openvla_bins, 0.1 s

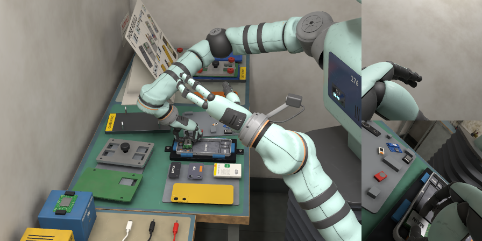R 24 69 1496, 6 78 62, 99 2 -12, 10, tips 15 23 91, 15 53 92, 6 37 54. L 46 -71 899, -37 -62 69, 84 9 53, 81, tips 13 10 103, 18 -89 104, 3 -89 105. Base. Camera 872, -4 -85 -53

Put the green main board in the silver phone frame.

128 128 128 128 128 128 32 128 126 128 128 130 128 128 128 128 128 128 128 128 128 128 255 128 128 128 128 128 128 128 128 128 128 128 128
